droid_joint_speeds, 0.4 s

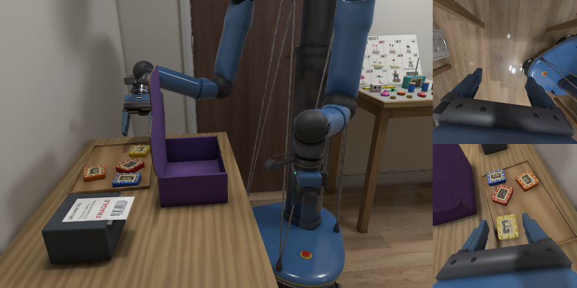R joints 13 11 103 37 -86 129, 591 -200 876, 51 50 -71, 70 -72 0, 73. L joints 15 4 100 1 -102 119, 453 311 750, 3 0 -100, -72 -69 -2, 94. Torso joints 628. Base. Camera 1060 646 1211, -64 -67 -38, -72 70 -3

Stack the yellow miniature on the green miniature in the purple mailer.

[-0.04, -0.03, -0.21, 0.00, 0.22, -0.11, 0.23, 0.00, 0.00, 0.00, 0.00, 0.00, 0.00, 0.00, 0.000, 0.000, 0.000, 0.000]
